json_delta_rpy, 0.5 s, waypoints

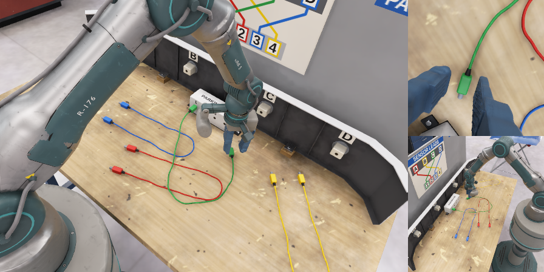R 595 -110 865, 0 0 -100, -69 73 0, 33. Base. Camera 27 -359 1594, 57 35 -75, 60 -80 9

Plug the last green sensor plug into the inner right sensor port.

{"arm": {"position": {"x": 5.5, "y": -2.8, "z": -33.1}, "rotation": {"roll": -0.3, "pitch": -0.1, "yaw": -1.6}}, "base": {"forward": -0.1, "left": 0.1, "turn_left": 0.0}}
